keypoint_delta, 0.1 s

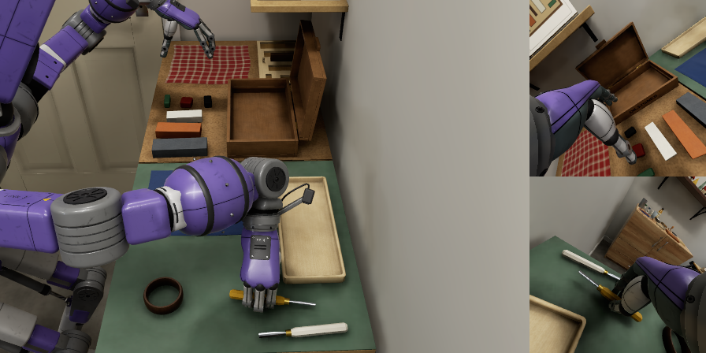R 15 752 529, 0 100 0, -5 0 -100, 11, tips 16 32 125, 20 58 126, 4 58 125, -13 55 122. L -189 602 1160, 0 100 0, -100 0 -3, 96, tips 15 12 123, 21 -106 124, 4 -106 125, -13 -107 122. Base. Camera 1634, 1 66 75, 100 -2 0

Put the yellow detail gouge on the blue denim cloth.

R493469512498500490502500512t500516495i500490497m500498499r500497499 L500500500 B500500500
